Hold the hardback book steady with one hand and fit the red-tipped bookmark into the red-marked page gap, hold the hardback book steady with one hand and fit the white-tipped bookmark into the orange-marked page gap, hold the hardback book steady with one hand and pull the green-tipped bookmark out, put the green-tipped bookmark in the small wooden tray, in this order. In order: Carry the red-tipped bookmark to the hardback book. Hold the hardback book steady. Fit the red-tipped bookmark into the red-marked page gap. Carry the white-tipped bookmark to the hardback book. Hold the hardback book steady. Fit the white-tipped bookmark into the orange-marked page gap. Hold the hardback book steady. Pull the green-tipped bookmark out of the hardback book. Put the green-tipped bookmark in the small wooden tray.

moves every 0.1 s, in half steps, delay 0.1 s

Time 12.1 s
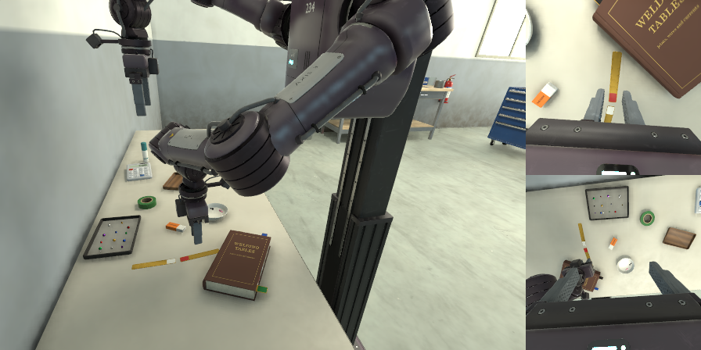C525 R427540426500600500474500596110e456460493 L462619399500600500540500408028e498531337

hold
L504510498
L503524496
L503540496
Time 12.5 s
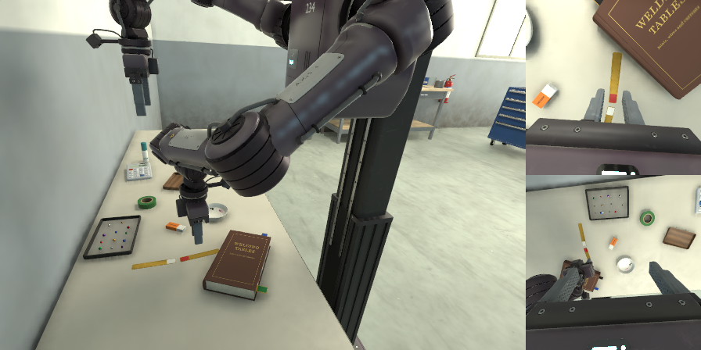C525 R427540426500600500474500596110e456460493 L462621399500600500540500408028e499532338

L503552496
L505550497
L503536496499500503500
L502522499
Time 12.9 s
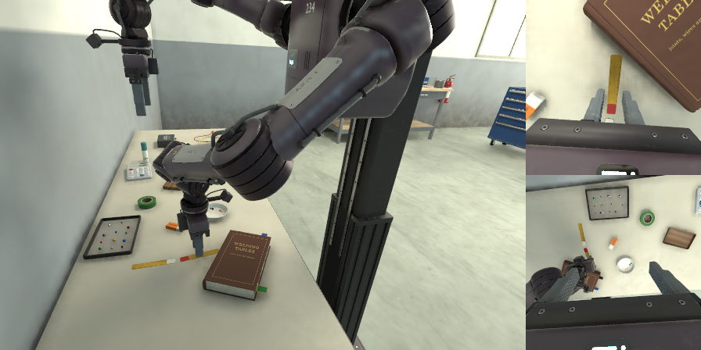C525 R427540426500600500474500596110e456460493 L462631398501600500540500408028e500534340

L503514501
L502506499
hold
hold
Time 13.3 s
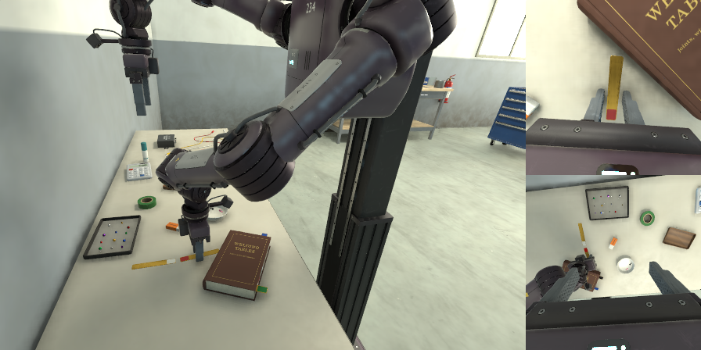C525 R427540426500600500474500596110e456460493 L462634398500600500539500408027e500535341

L504504498500500500473
hold
hold
hold
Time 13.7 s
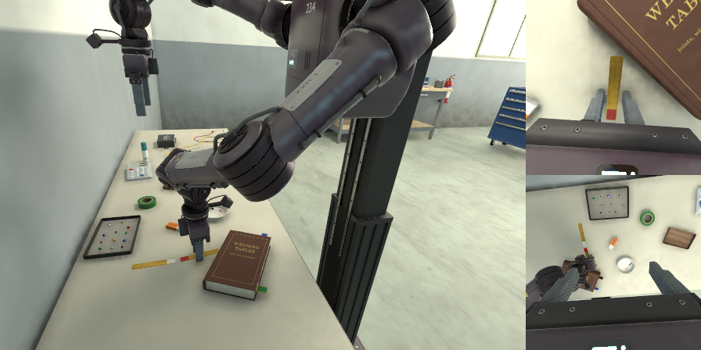C525 R427540426500600500474500596110e455460493 L462634398500600500539500408027e500535341

hold
hold
L502504499
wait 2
R512508501499496503460e502498504 L502490499
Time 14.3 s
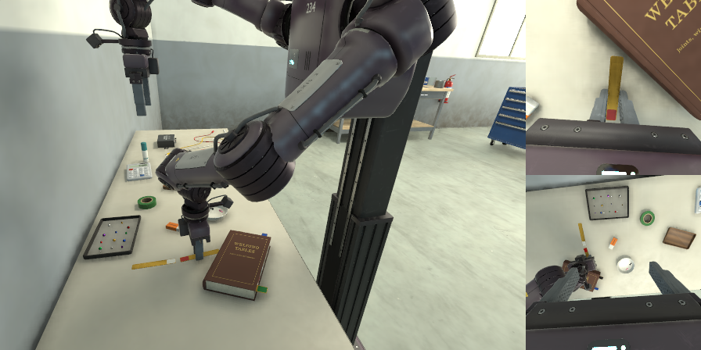C525 R427540426500600500474500596110e455460493 L462634398500600500539500408017e500535341

R522522502497490504460e507490510 L504474498500498500500
R539542506497480506460e512486519 L508448494500488500500
R559562510494470510500e509506531 L520430487500474500500
R576582508491458514500e504530538 L544440472500450500500e519494454
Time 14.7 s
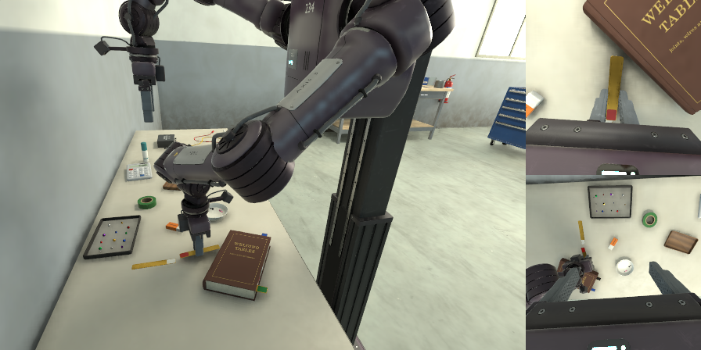C525 R431545427498600499465500594110e457458496 L463628398500600500543500410017e500534338

R585596503490446514460e499552537 L562462459500426500500e520484440
R585600494487438514460 L572478451500416500500e516468435
R584602488485434515460 L574488448501412497500e517464437
R585604481484430513472 L575492450501412497500e535480441
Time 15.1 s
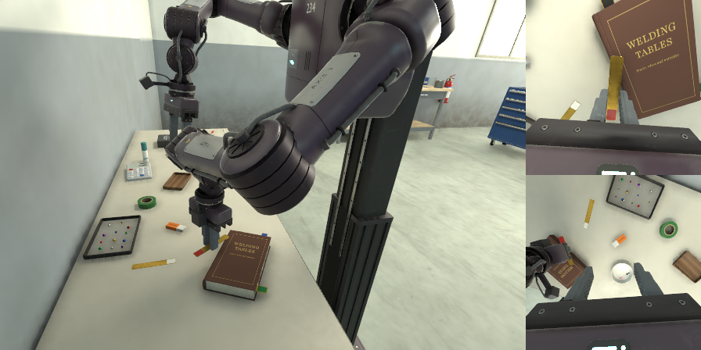C525 R450569428489598486427502568048e457471505 L476618389499600500586501449017e506528321

R585602472482428509500e499588519 L573492450501412497500e555498445
R584602466481424507500e501602520 L575492450499412498500
R582604462480422506500e508606507 L574492452500412500500
R578604455481420503500e501596484 L574492452500414500500
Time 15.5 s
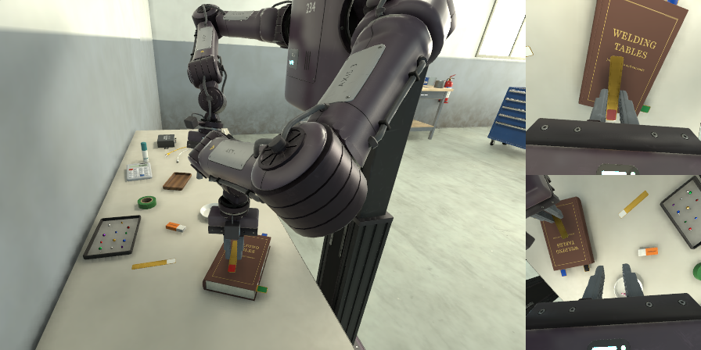C525 R467589422494595470403502525028e457486507 L491616379500600500600500506017e516528312

R575600450482418500500e496588462 L573492450500414500500
R568592449483424498500e489572440 L571492450500412500500
R559580453485436497500e491562435 L572494451502414499500
R539564466490458498500e500554453 L569494455502418499500
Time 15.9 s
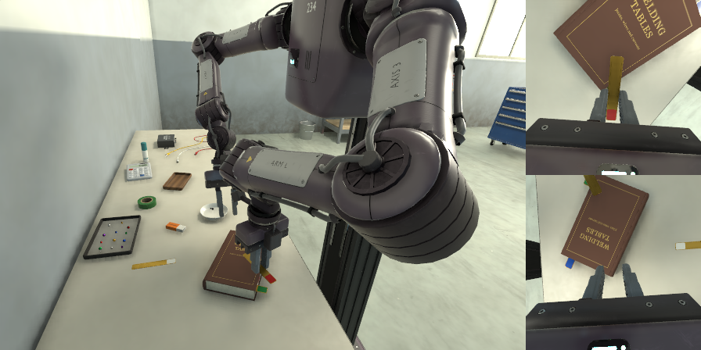C525 R483611412516590460406501466028e456505499 L507614368500600500574500568017e534525301

R520548483496478500500e505540470 L563492460500428500500
R507534496 L544494472500448500500
R499522503 L526496484500468500500
R497516506 L512498494500484500500
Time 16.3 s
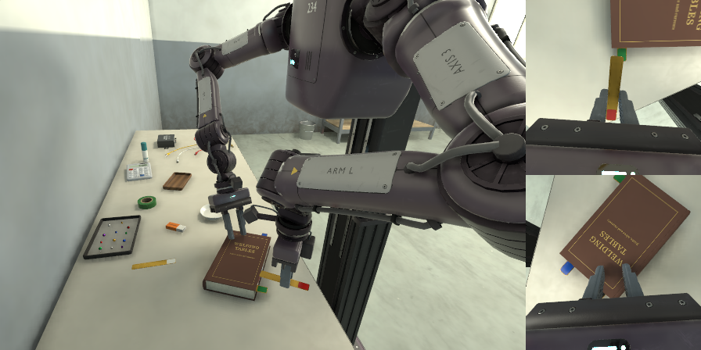C525 R489623407525589461416500446028e457515491 L520613359500600500529500596017e550517294

R495516507
R496522509500500500500
R494526510
R495528512
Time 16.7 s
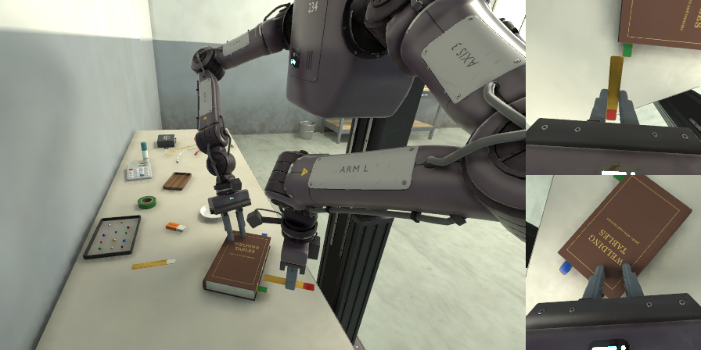C525 R489624407526587459416500446028e457515492 L521613358500600500521500598017e552515293

hold
hold
hold
L499498503
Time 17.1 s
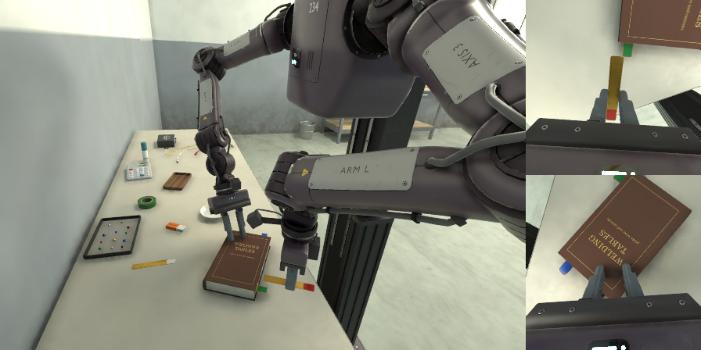C525 R489624407527587458416500446028e457515492 L521613358500600500522500598017e552515293

L497498504
hold
hold
hold
L500504509
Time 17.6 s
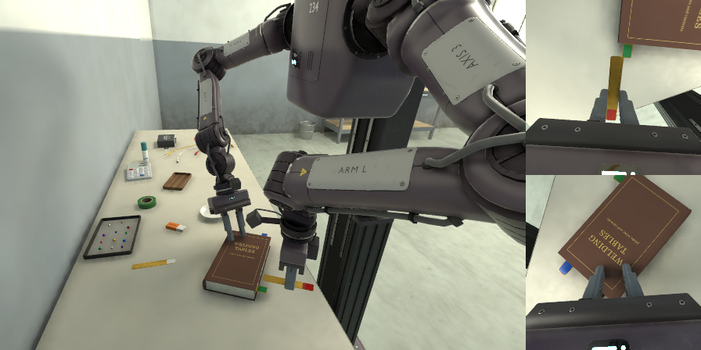C525 R489624407527587458416500446028e457515492 L521613358500600500522500598017e551516293

L503510519
L508522532
L511534542
L514540549
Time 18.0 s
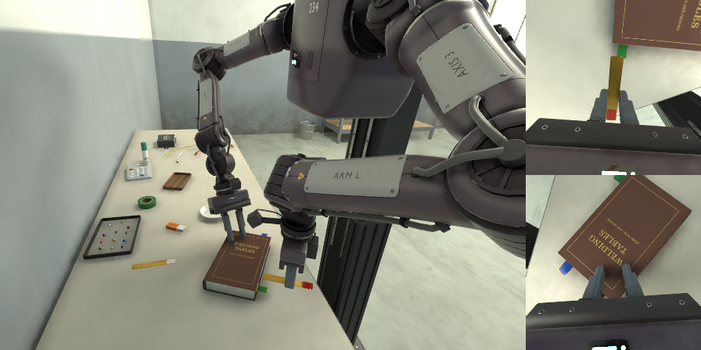C525 R489624407527587458416500446028e457515492 L522616362500600500522500598017e550519295

L513542552
L506544537
L499544519
L491530509
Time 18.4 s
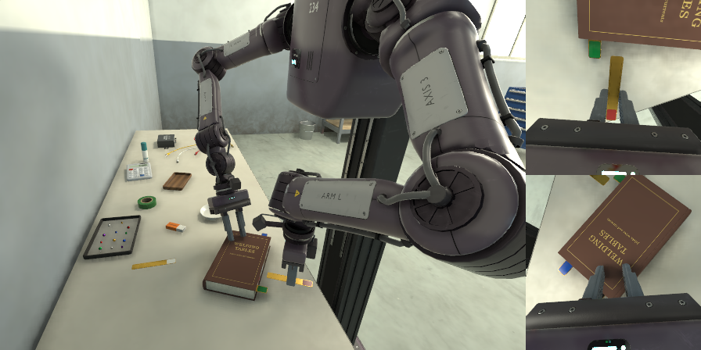C525 R489624407527587458416500446028e457515492 L524626371500600500522500598017e546529301

L488514506
L484504504
L486500503
hold
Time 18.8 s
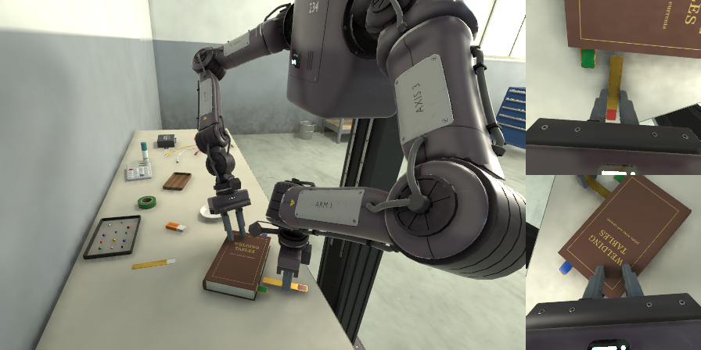C525 R489624407527587458416500446028e457515492 L521630373500600500522500598017e545532303

hold
hold
L497500504
L494500505
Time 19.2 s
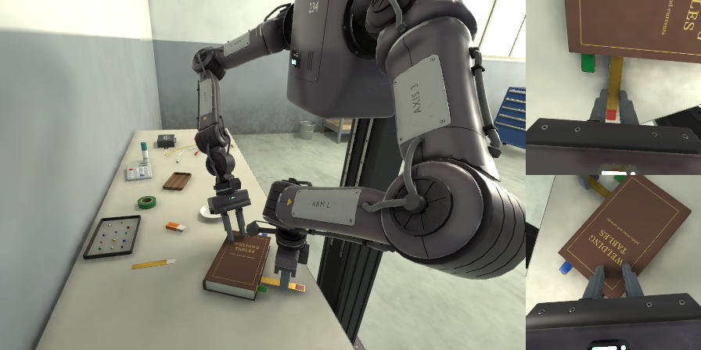C525 R489624407527587458416500446028e457515492 L521630373500600500522500598017e545532303

L493500504
L492500502
L490500503
L488500504
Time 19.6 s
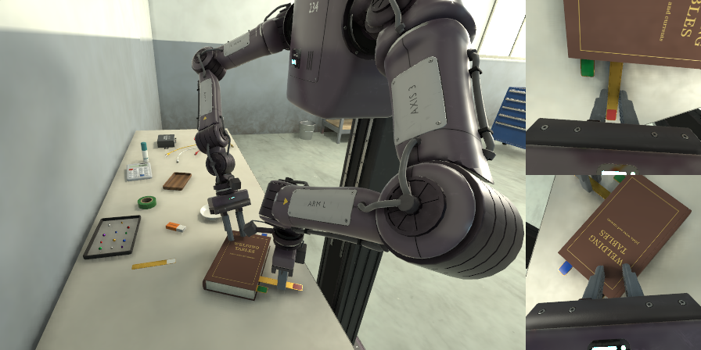C525 R489624407527587458416500446028e457515492 L519631373500600500522500598017e544533304

L482500505
L477500508
L474500507
L474500507
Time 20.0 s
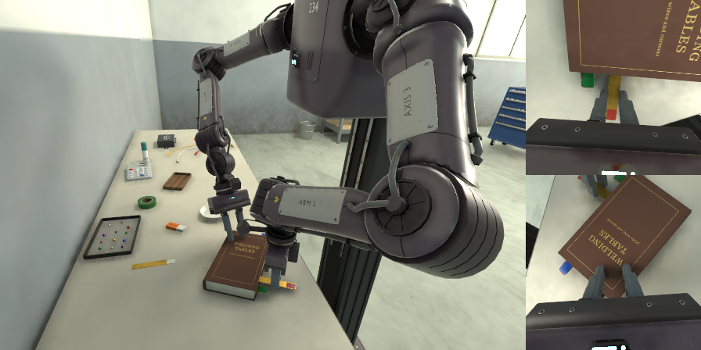C525 R489624407527587458416500446028e457515492 L515631374500600500522500598017e542534306

L479500507
L485500506
hold
hold
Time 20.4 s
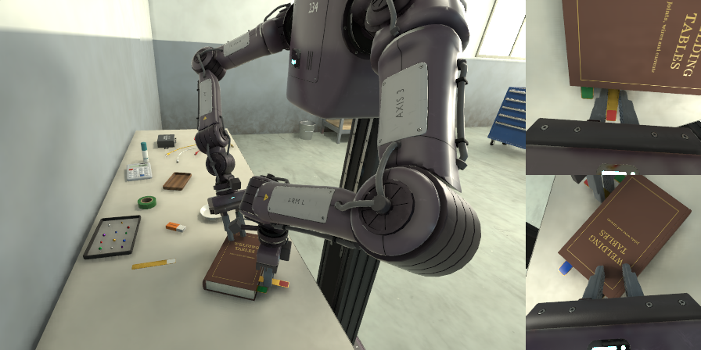C525 R489624407527587458416500446028e457515492 L511631375500600500522500598017e539536308

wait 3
L500502500
hold
hold
L500502500498500501514
L500502500498500501508
hold
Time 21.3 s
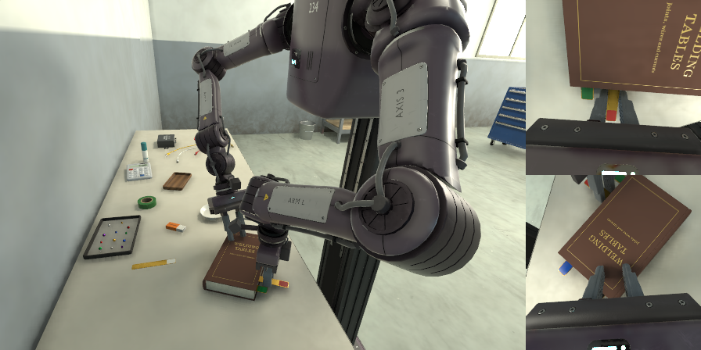C525 R489624407527587458416500446028e457515492 L511631375499600500522500598017e539536308

hold
L500500500
hold
hold
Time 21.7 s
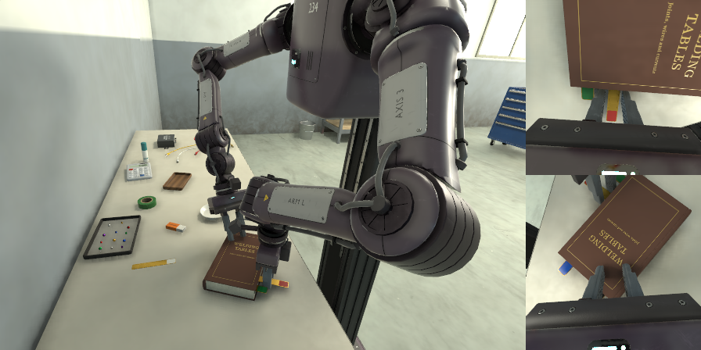C525 R489624407527587458416500446028e457515492 L511631375499600500522500598025e539536308

hold
L504500500
L514502497
L529504494
L539504493
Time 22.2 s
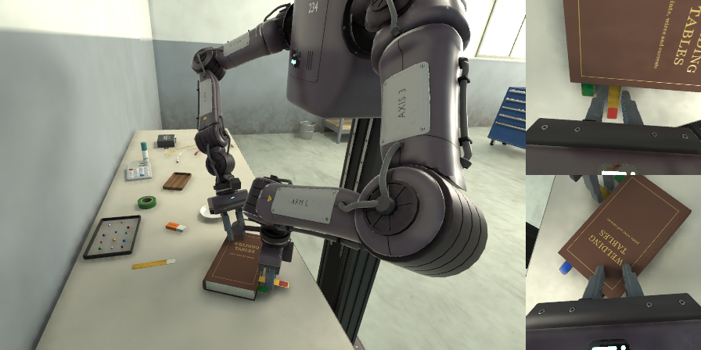C525 R489624407527587458416500446028e457515492 L513631374499600500522501598025e540536307

L539504493500498500500
L530504493
L519502497
hold
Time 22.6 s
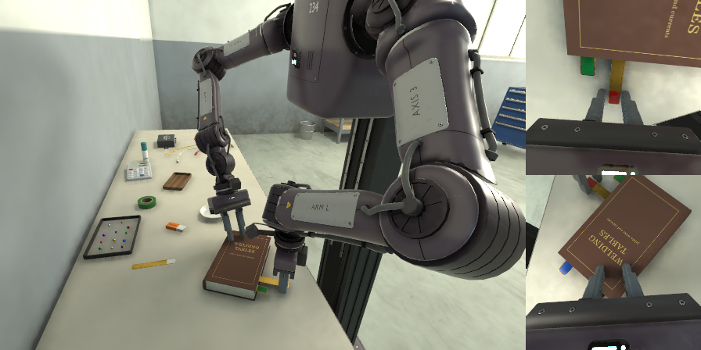C525 R489624407527587458416500446028e457515492 L520632373499600500521500598025e545533304

hold
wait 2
L500500500500500500475
hold
hold
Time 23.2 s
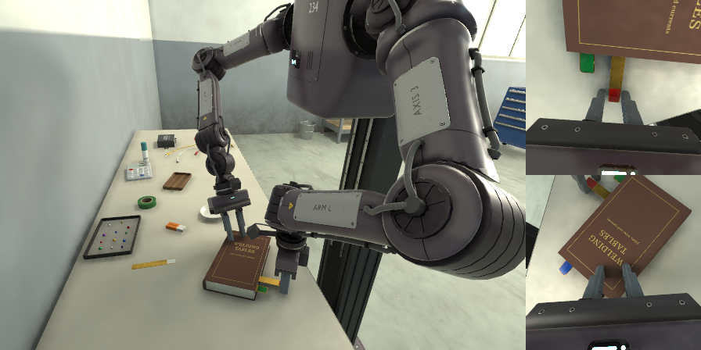C525 R489624407527587458416500446028e457515492 L521632373500600500521500598025e545533304

hold
hold
hold
L499500503
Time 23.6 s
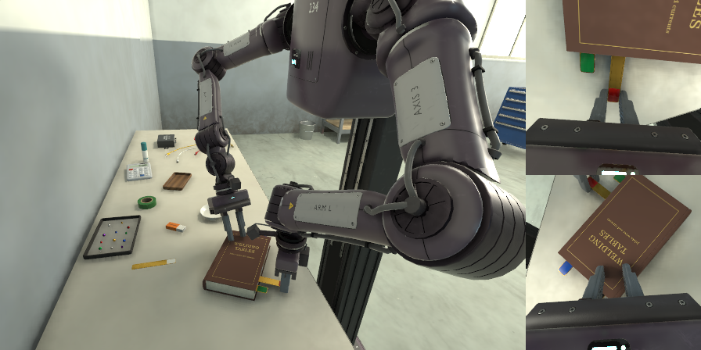C525 R489624407527587458416500446028e457515492 L521632373500600500521500598017e545533304

L493500504
L487500505
L476500506
L466500509
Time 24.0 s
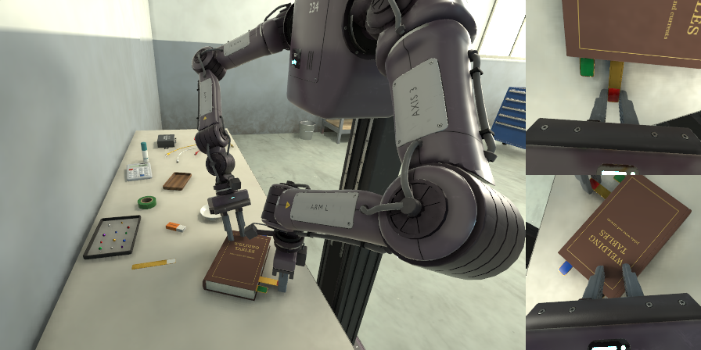C525 R489624407527587458416500446028e457515492 L519632373500600500521500598017e544534305

L458500511
L460500510
L466500509
L474500507
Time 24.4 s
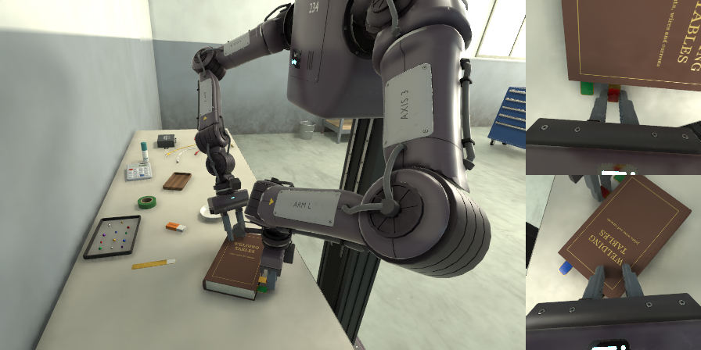C525 R489624407527587458416500446028e457515492 L512632375500600500521500598017e541536308

L482500505e485502506
L486500503
L490500503
hold
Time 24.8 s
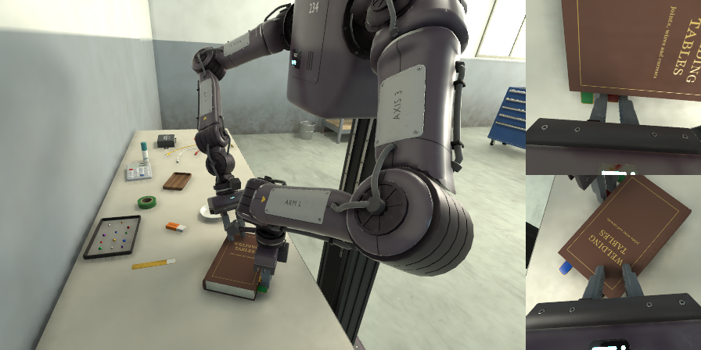C525 R489624407527587458416500446028e457515492 L509632375500600500521500598017e538537309

hold
L492500502500500500514
L492500502500500500508
hold
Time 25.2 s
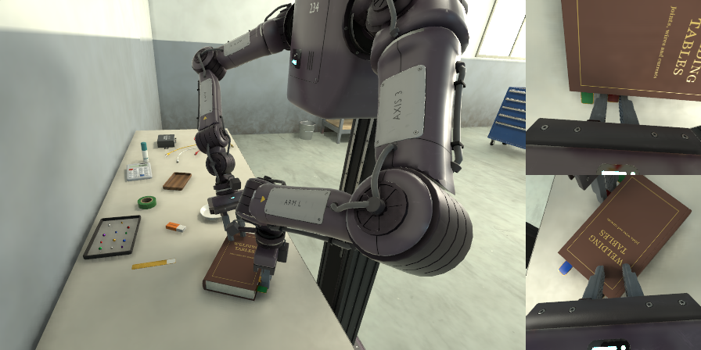C525 R489624407527587458416500446028e457515492 L509632375501600500521500598017e538537309

hold
hold
L501500502
hold
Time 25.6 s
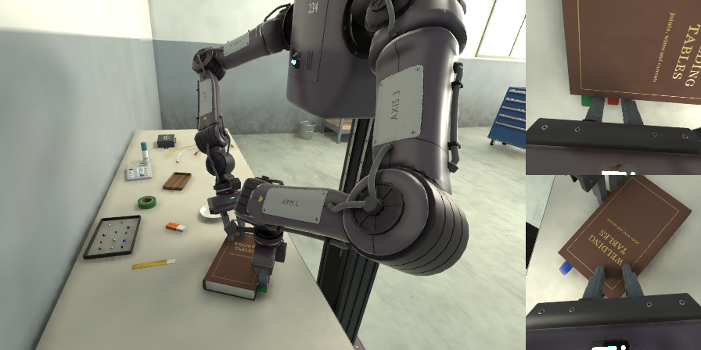C525 R489624407527587458416500446028e457515493 L508632376500600500521500598025e538537309

hold
R496522509 L503494501
R497510506 L504482500
R489492501506508503500 L504462500
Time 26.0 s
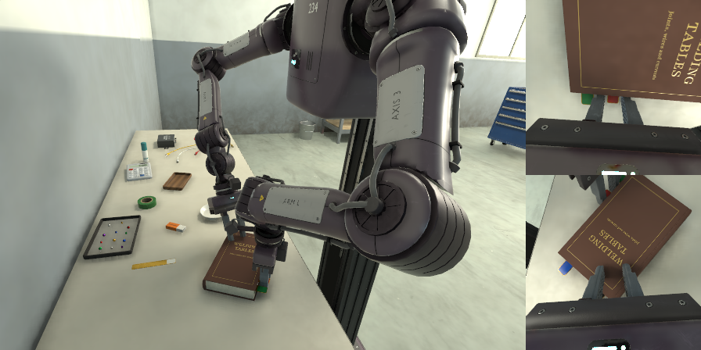C525 R489624407526587459416500446028e457515492 L509631375500600500521500598025e538537308

R478468496508518503500 L504440500501500502500
R461462486513538502500e493482499 L485442497501500511500
R434482478520566503500e493496483 L447466494504500521500
R419498470522582502500e497512468 L434488494506500524500
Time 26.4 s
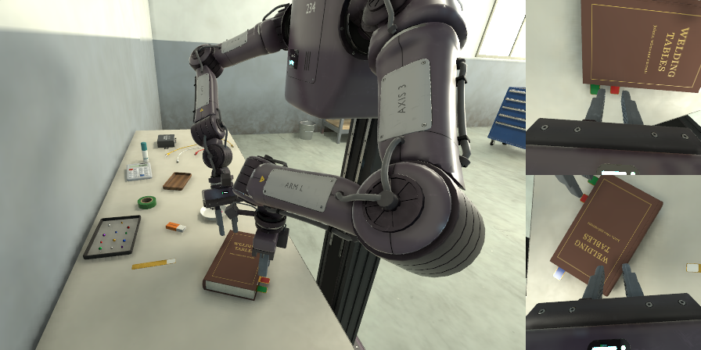C525 R481618405516591461406502467028e456513493 L506620375494600501521500598025e539534306

R412502469523586501500e497520454 L450496495505500518500
R411502472524586499500e496524441 L470498495503500510500
R414502473522588495500e498524431
R417502475520588492500e501522425
